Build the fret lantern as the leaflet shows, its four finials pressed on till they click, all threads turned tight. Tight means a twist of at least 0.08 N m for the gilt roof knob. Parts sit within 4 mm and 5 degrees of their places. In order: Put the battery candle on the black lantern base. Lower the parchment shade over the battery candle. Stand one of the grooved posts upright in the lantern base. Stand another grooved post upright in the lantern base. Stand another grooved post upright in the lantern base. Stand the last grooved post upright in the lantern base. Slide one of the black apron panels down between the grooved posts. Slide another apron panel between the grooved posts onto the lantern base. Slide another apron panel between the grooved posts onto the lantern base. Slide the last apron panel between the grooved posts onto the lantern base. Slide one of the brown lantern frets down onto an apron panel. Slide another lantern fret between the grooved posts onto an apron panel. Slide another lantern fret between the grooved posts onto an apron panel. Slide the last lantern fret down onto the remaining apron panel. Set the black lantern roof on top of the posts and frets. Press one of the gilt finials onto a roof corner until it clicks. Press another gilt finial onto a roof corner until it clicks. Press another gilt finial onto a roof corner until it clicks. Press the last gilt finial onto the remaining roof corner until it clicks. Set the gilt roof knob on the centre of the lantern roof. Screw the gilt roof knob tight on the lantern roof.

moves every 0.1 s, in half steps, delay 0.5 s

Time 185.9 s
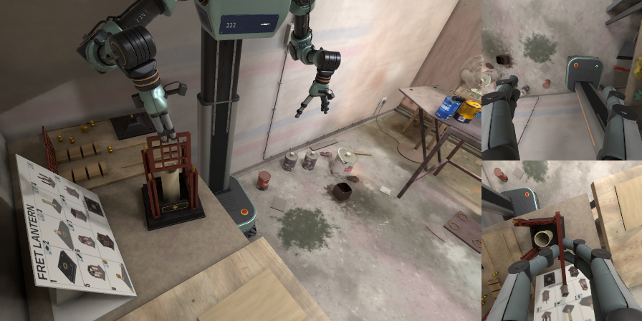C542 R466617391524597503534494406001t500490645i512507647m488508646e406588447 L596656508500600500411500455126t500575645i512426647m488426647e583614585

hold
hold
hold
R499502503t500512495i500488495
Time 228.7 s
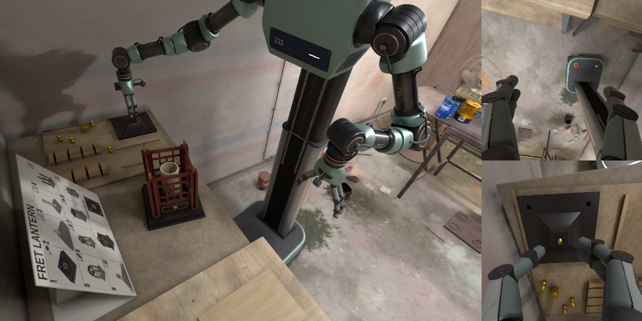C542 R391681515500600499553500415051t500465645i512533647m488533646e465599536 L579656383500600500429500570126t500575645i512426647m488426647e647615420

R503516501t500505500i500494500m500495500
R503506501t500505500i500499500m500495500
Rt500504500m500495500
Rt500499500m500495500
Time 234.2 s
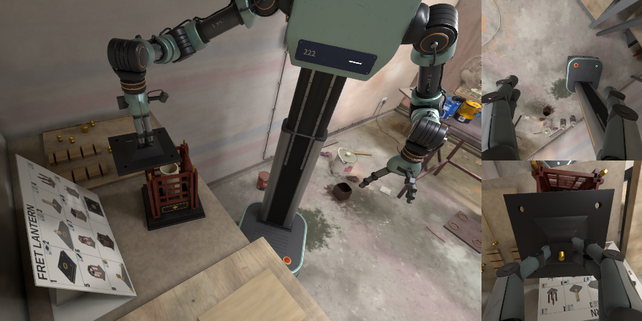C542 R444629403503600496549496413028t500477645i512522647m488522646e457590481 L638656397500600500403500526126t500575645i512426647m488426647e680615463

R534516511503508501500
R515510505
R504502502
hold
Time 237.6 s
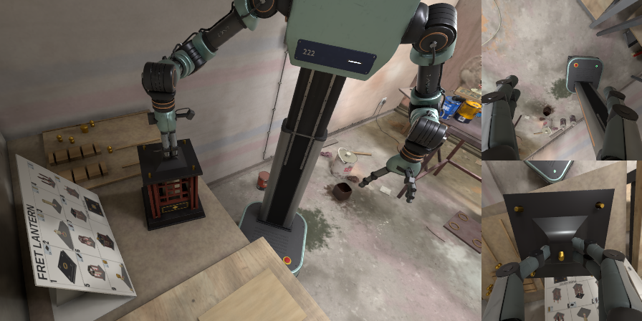C542 R461642407502600499539499408030t500475645i512523647m488523646e466601484 L639656397500600500403500526126t500575645i512426647m488426647e680615463

R502446503m500498500
R501442502t500503500i500498500m500498500
R501446502t500501500
R501456502
R501472502i500499500
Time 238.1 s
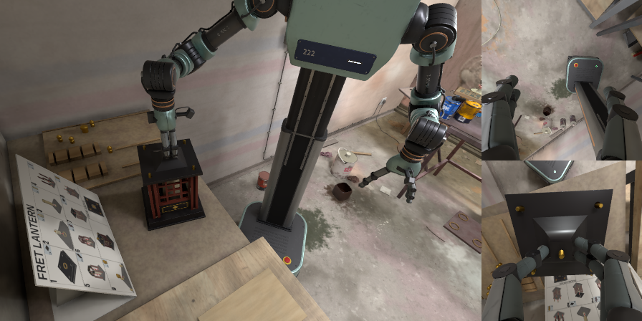C542 R461640407502600499539499408041t500470645i512529647m488528646e465600484 L638656397500600500403500526126t500575645i512426647m488426647e680615463

R502490503
hold
hold
hold
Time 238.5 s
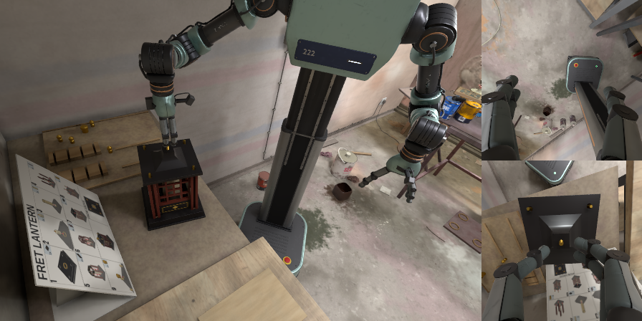C542 R461629407502600499539499408037t500473645i512527647m488526646e460594483 L639656397500600500403500526126t500575645i512426647m488426647e680615463

B498493498
B495482496
B491469493
B488457490
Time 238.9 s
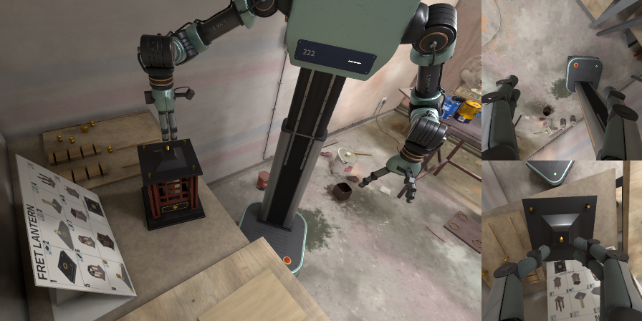C542 R461626407502600499539499408037t500473645i512527647m488526646e459592483 L638656397500600500403500526126t500575645i512426647m488426647e680615463

B486448487
B484442486
B483440485
B483439485
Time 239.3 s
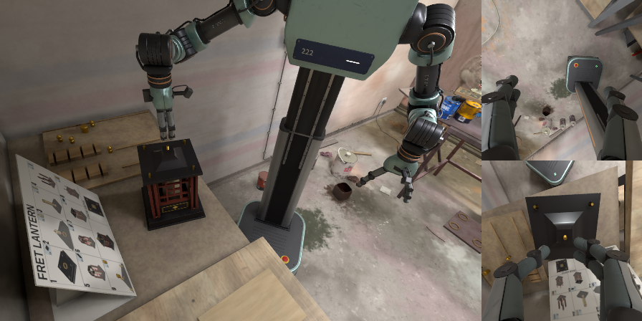C542 R458625409501600500538499407037t500473645i512527647m488526646e456592485 L635657398500600501404499527126t500575645i512426647m488426647e677615464

B484444486
B486450487
B488457489
B491468492
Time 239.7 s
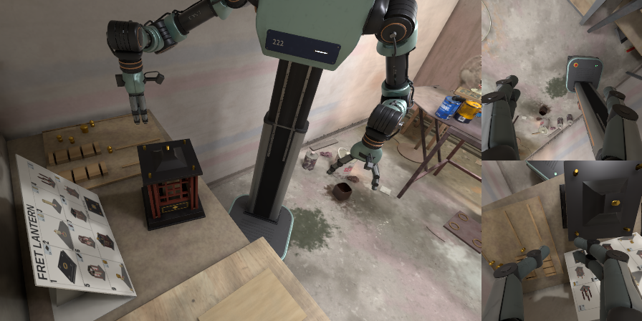C542 R433626428502600499534499406037t500473645i512527647m488526646e438592501 L610656410500600500405500530126t500575645i512426647m488426647e657615472

B494479495
hold
hold
R510494494
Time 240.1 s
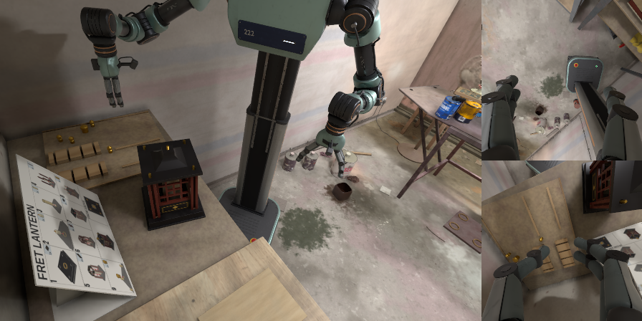C542 R409626447502600499530498405037t500473645i512527647m488526646e417592521 L585656422501600500406501534126t500575645i512426647m488426647e635615482

hold
hold
hold
hold
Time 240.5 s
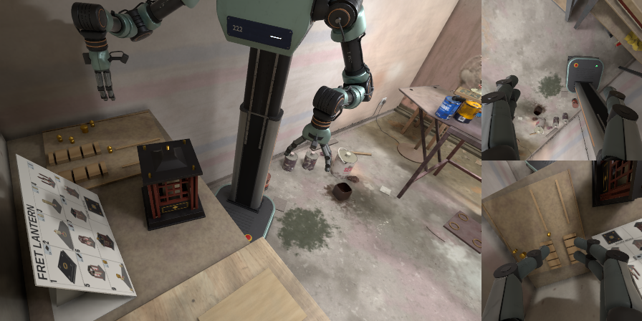C542 R402626454502600499529498404037t500473645i512527647m488526646e409593528 L578656426501600500407501536126t500575645i512426647m488426647e627614486

hold
hold
hold
R495522507500504500500
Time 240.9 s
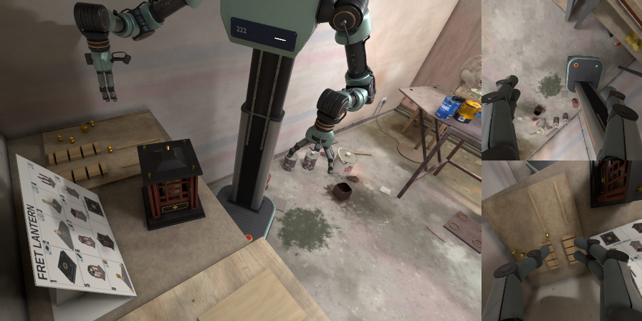C542 R404626452502600499529499404037t500473645i512527647m488526646e409592528 L580656425500600500407500536126t500575645i512426647m488426647e627615486

R481554515498508501500
R470584524498510501500
R461604529496514500500
R459614528496516500500
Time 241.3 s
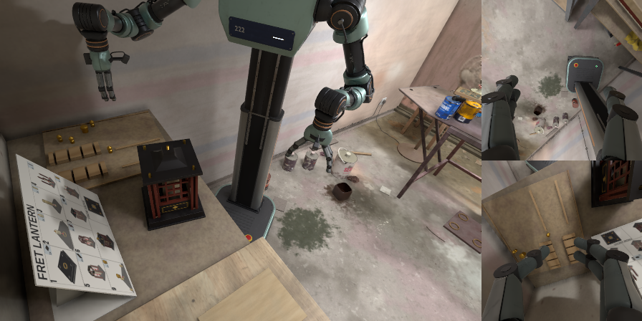C542 R403626453502600499529499404037t500473645i512527647m488526646e409592528 L579656425500600500407500536126t500575645i512426647m488426647e627615486

R460618527497516502500
R462622526497516502500
R462620526497516502500
R465614527498514501500
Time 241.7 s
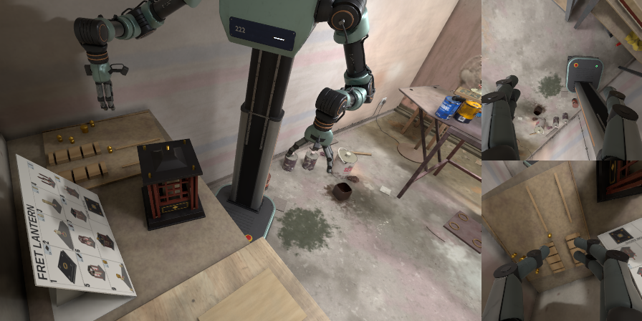C542 R398640456502600498523498403037t500473645i512527647m488526646e410592533 L579656425500600500407500536126t500575645i512426647m488426647e627615486

R469606522498512501500
R479582516498508501500
R489554509499504503500
R498526504499502503500
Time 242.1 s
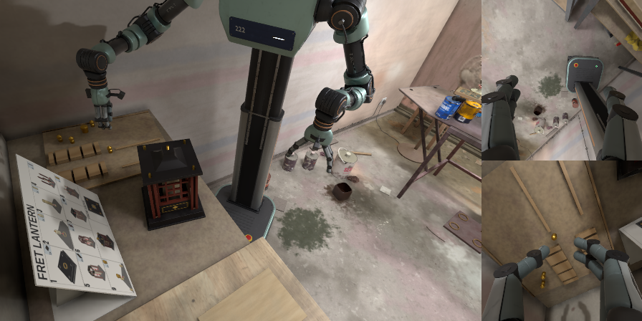C542 R389666461501600496511496401037t500473645i512526647m488526646e416598538 L579656425500600500407500536126t500575645i512426647m488426647e627615486

hold
hold
hold
hold
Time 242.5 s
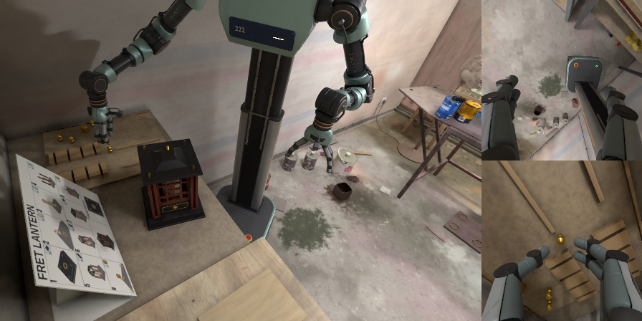C542 R383686465501600495504495400037t500473645i512526647m488526646e423606534 L579656425500600500407500536126t500575645i512426647m488426647e627615486

hold
hold
R501496502
R498496501
hold
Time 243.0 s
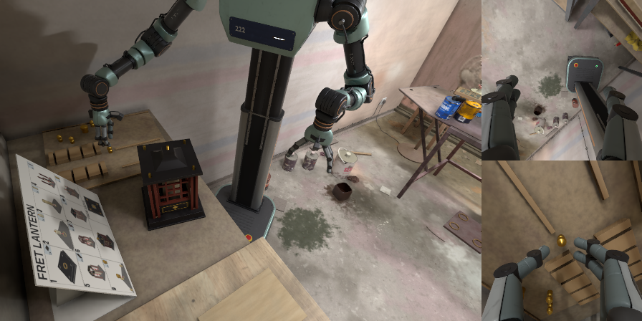C542 R383688465500600495503495400037t500473645i512526647m488526646e424608533 L579656425500600500407500536126t500575645i512426647m488426647e627615486

hold
hold
R499514503498500501500
R498528504
R499534503
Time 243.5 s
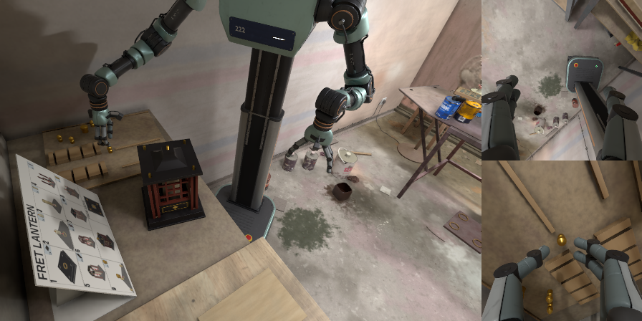C542 R383688465500600495503495400037t500473645i512526647m488526646e424607533 L579656425500600500407500536126t500575645i512426647m488426647e627615486

R501534502t500504500i500496500m500496500
R501534502i500495500
R503528501t500504500i500495500m500496500
R503516501t500504500i500495500m500496500
Rt500504500i500495500m500496500
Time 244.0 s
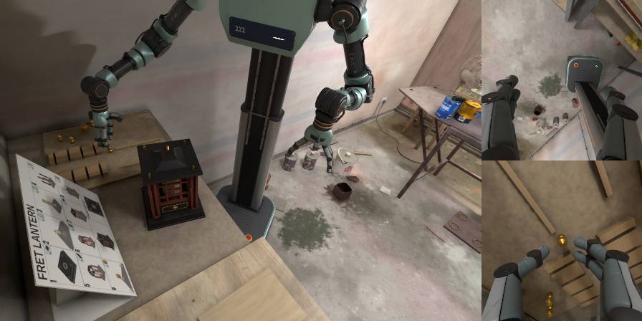C542 R382691466500600494503494400037t500473645i512526647m488526646e425608532 L579656425500600500407500536126t500575645i512426647m488426647e627615486

R501500502t500504500i500495500m500496500
Rt500504500i500495500m500496500
Rt500504500i500495500m500496500
Rt500504500i500495500m500496500
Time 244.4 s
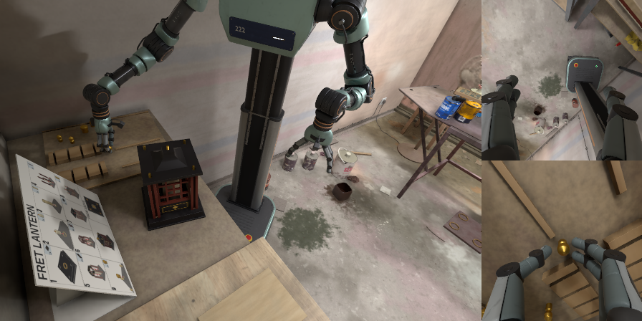C542 R382699466500600494503494400029t500476645i512522647m488523646e427611528 L579656425500600500407500536126t500575645i512426647m488426647e627615486

Rt500504500i500495500m500496500
Rt500504500i500495500m500496500
Rt500504500i500495500m500496500
Rt500499500i500499500m500495500
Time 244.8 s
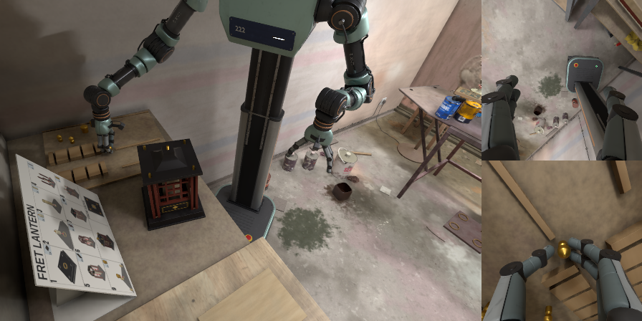C542 R382700466500600494503494400020t500481645i512517647m488518646e428611527 L579656425500600500407500536126t500575645i512426647m488426647e627615486

Ri500500499
Rm500495500
Rm500495500
Rm500495500
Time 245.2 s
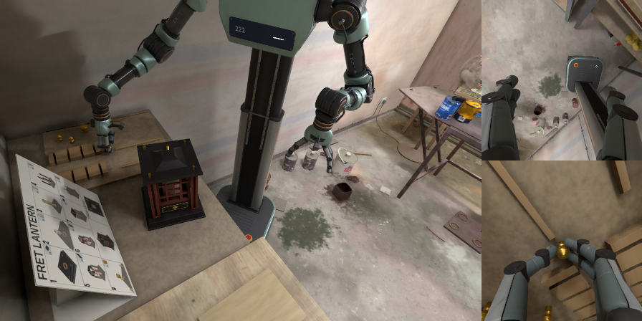C542 R382700465500600494503494400010t500485645i512512647m488514646e428611527 L579656425500600500407500536126t500575645i512426647m488426647e627615486

Rt500503499i500498499m500499499
Rt500506498i500495499m500497498
Ri500496499m500499498
Rm500498498
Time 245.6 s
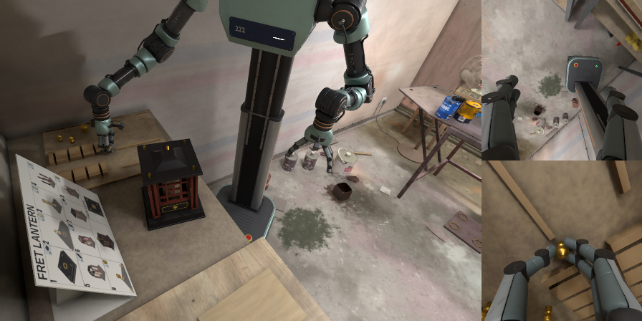C542 R382700466500600494503494400009t500484646i512511647m488509647e428611527 L579656425500600500407500536126t500575645i512426647m488426647e627615486

Rt500506498i500495498m500497499
R501494502i500494498
R501474502
R501452497t500506498i500493498m500496499
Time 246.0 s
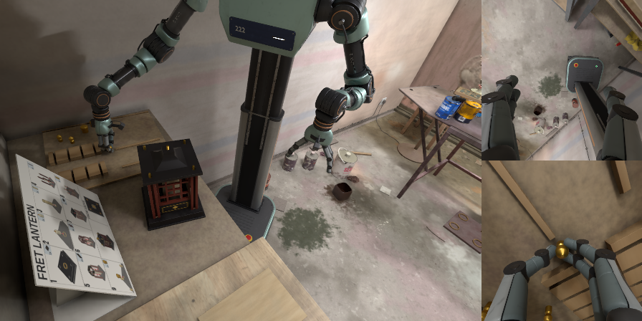C542 R382700466500600494503494400007t500485645i512511646m488507646e428611527 L579656425500600500407500536126t500575645i512426647m488426647e627615486

R502440471500496500500
R504440440500492500500
R510438409500490500500
R514434388500488500500
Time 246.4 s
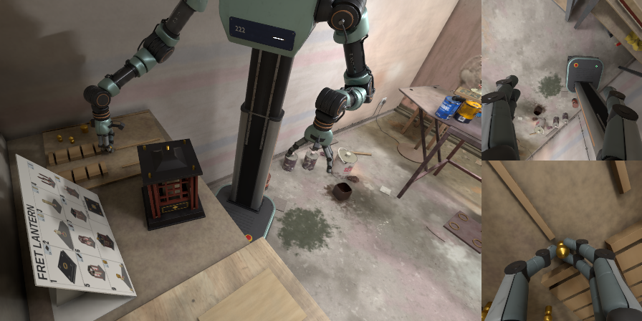C542 R382700465500600494503494400005t500486645i512511646m488506646e428611527 L579656425500600500407500536126t500575645i512426647m488426647e627615486

R522432381500484500500
R531436385500484500500
R541434386500484500500
R548434391500484500500
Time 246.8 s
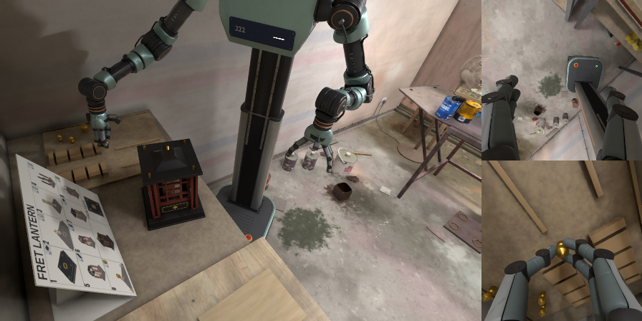C542 R382689459500600494506494400005t500486645i512510647m488506646e425610526 L579656426500600500407500536126t500575645i512426647m488426647e627615486

R558436400500484500500
R568436405500482500500
R579438413500482500500
R588438417498482501500
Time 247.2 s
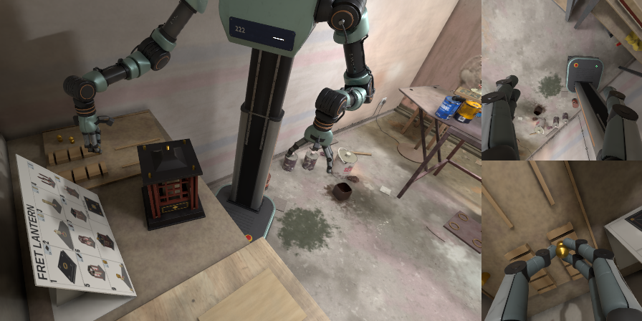C542 R386675435501600494516494402005t500486645i512510647m488506646e428611506 L579656425500600500407500536126t500575645i512426647m488426647e627615486

R595442429498484501500t500507497i500494497m500498499
R602444436500484500500
R611446445500484500500
R613450456500484500500
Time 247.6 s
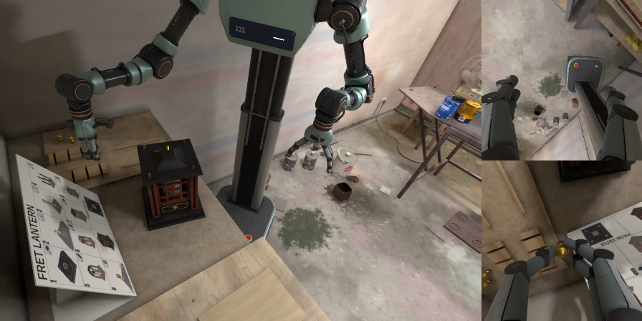C542 R398662412502600494529494404005t500486645i512510647m488506646e436609486 L579656425500600500407500536126t500575645i512426647m488426647e627615487

R613458464499486498500
R609466472499486498500
R585482483500490500500
R557494490500494500500
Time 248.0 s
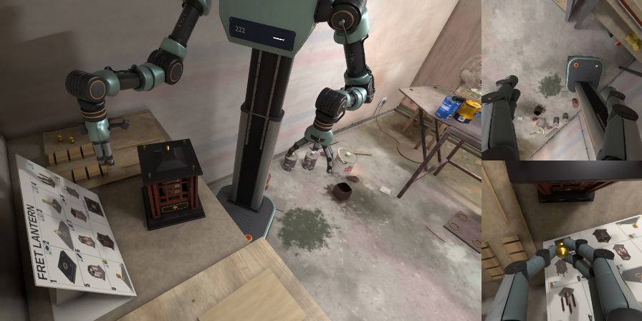C542 R419649396502600494541494409005t500486645i512510646m488506646e448606471 L579656425500600500407500536126t500575645i512426647m488426647e627615487

R529500497
hold
hold
hold
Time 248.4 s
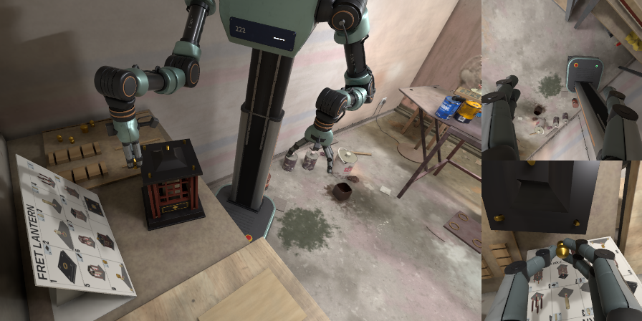C542 R443640387503600494550493414005t500486645i512510646m488506646e464604464 L579656425500600500407500536126t500575645i512426647m488426647e627615487

hold
hold
R499498503500498500500
Rt500506498i500493497
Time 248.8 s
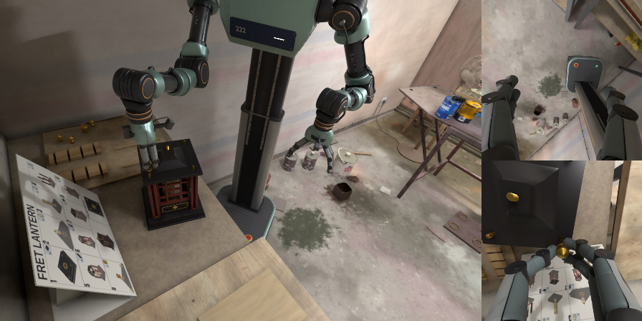C542 R451640386503600494553494415005t500486645i512510646m488506646e471604462 L579656425500600500407500536126t500575645i512426647m488426647e627615487

R498502501502500499500
R497508499
R498510501502500499500
R499510503
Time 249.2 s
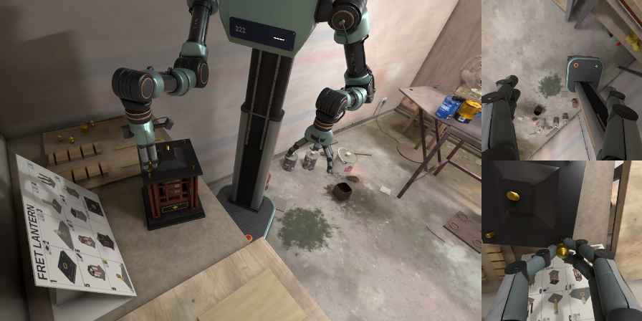C542 R451640386503600494553494415005t500486645i512510646m488506646e470604462 L579656425500600500407500536126t500575645i512426647m488426647e627615487

R499510503
R499510503
R499510503
R499510503
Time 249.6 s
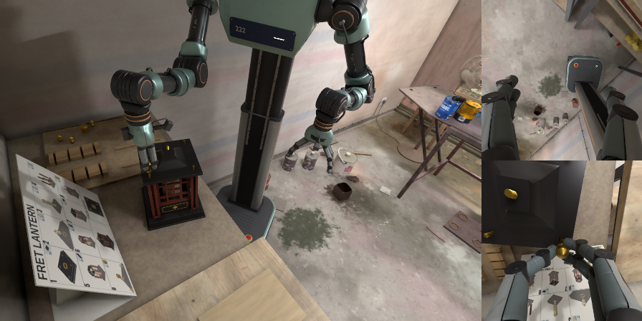C542 R451641385504600495553494415005t500486645i512510646m488506646e470604462 L579656425500600500407500536126t500575645i512426647m488426647e627615487

R499510503
R499510503
R499506503
R499502503
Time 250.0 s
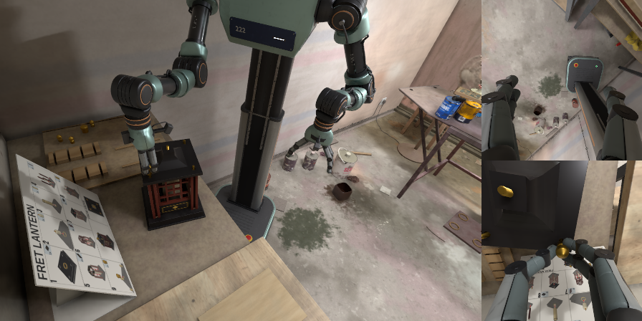C542 R451643385504600496553494416005t500486645i512510646m488506646e470604462 L579656425500600500407500536126t500575645i512426647m488426647e627615487

hold
Ri500493497m500499500 L499498503
hold
R499502503t500511495i500489495m500496498
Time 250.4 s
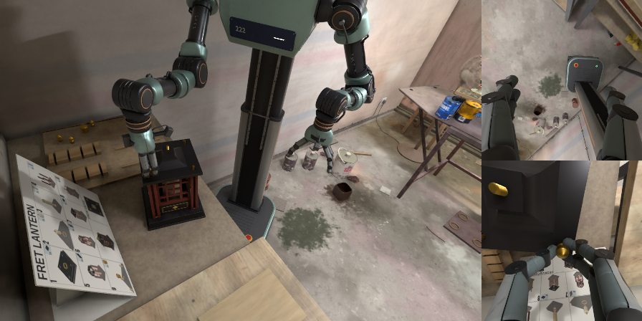C542 R451646385504600496553495415005t500486645i512510646m488506646e470604463 L579656425500600500407500536126t500575645i512426647m488426647e627615487

R499508503t500516493i500486493m500491496
R499514503t500518491i500484492m500490495
R499518503t500519490i500482491m500489495
R499520503t500520490
R499520503i500481491
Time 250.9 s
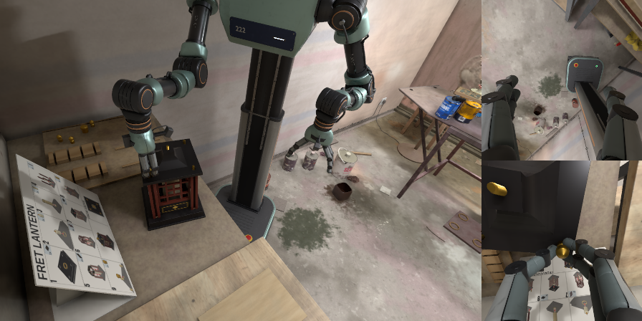C542 R451646385504600496553494415005t500486645i512510646m488506646e470604463 L579656425500600500407500536126t500575645i512426647m488426647e627615487

R499524503t500519491
Ri500484494m500488494
R499526505
hold
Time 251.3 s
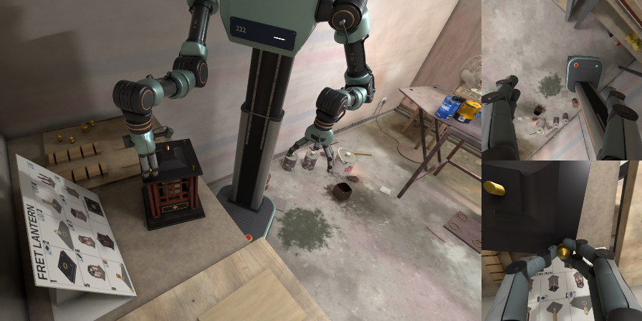C542 R451647385503600495553494416001t500488644i512509645m488504645e469604463 L579656426500600500407500536126t500575645i512426647m488426647e627615487

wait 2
R498504501
R499506503
R498500501
R500494504
R500492504
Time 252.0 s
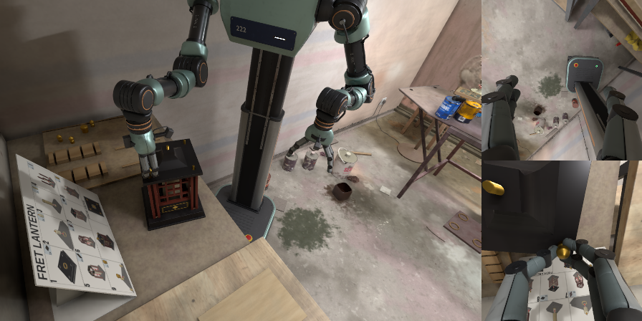C542 R451647385503600495553494416001t500488644i512510645m488503644e469604463 L580656426500600500407500536126t500575645i512426647m488426647e627615487

Rt500517492i500485494m500489495
Rt500518491i500483493m500488494
Rt500519490i500483492
hold
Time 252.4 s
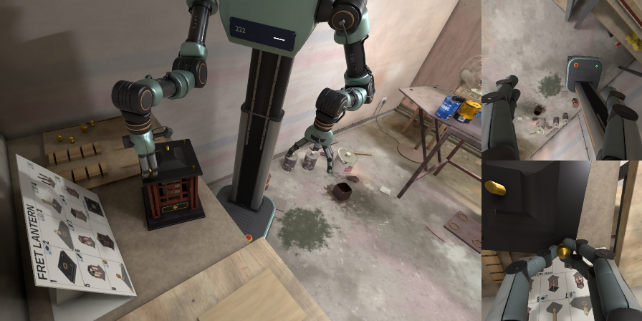C542 R450647385504600496553495416001t500489644i512510646m488503644e469604463 L579656425500600500407500536126t500575645i512426647m488426647e627615486

R499496503
Rt500515493i500487494m500491495
R499500503t500505498i500495498m500497498
R499502503t500499500i500501500m500501500
Rt500498500i500502500m500502500
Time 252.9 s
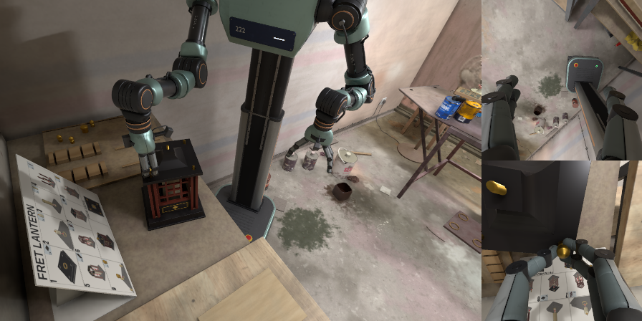C542 R451646385504600496553494416001t500488644i512510646m488503645e470604463 L579656425500600500407500536126t500575645i512426647m488426647e627615487

R499498503t500497500i500503500m500503500
Rt500496500i500504500m500504500
R499496503t500490500i500509500m500517501
Rt500492501i500509500m500519501
Rt500496501i500506500m500514501
R500496504m500505501
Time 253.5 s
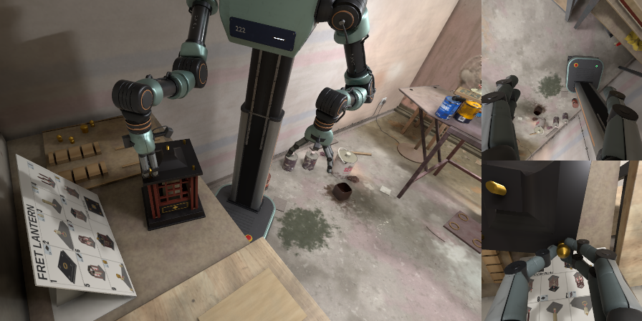C542 R450646385504600496553494416005t500486645i512513646m488505645e470604463 L579656425500600500407500536126t500575645i512426647m488426647e627614487

R500492504
R499474503
R496456500500502500500t500495500i500504500m500504500
R478450499496510500500
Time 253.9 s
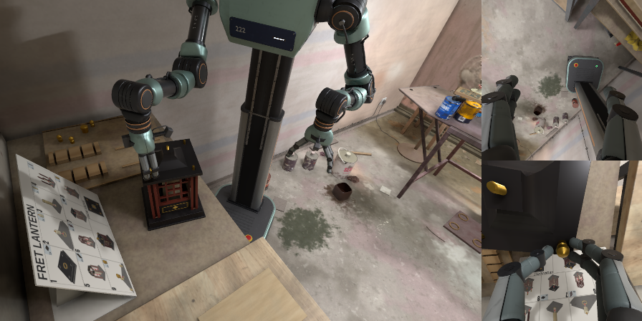C542 R450646385504600496553494415026t500478645i512521646m488520646e469604463 L579656425500600500407500536126t500575645i512426647m488426647e627615487

R453460499490522499500i500504500
R423498519489542493500t500498500
R398536543491556489500
R395558563496560486500
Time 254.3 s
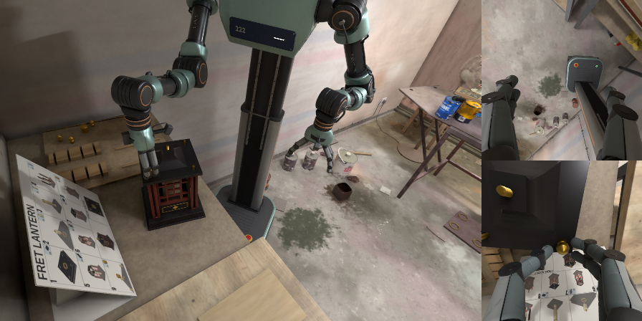C542 R450643385504600496553494415027t500478646i512522646m488522647e470604462 L579656425500600500407500536126t500575645i512426647m488426647e627615487

R400564574498562485500
R411562582501560486500
R416560586502558487500
R420554590504558486500
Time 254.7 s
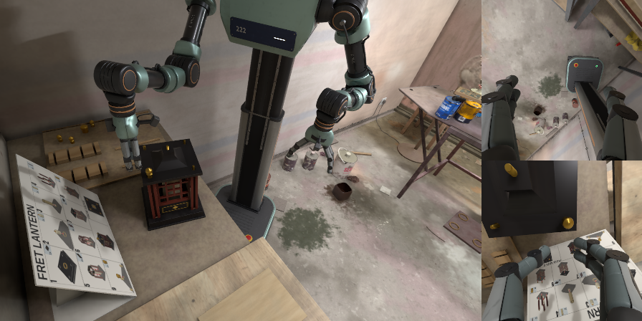C542 R439639387505599489532488406036t500473646i512526646m488526647e462604464 L579656425500600500407500536126t500575645i512426647m488426647e627615487

R421554599505560485500
R423546602506558487500
R423542607508558486500
R424536609509560488500
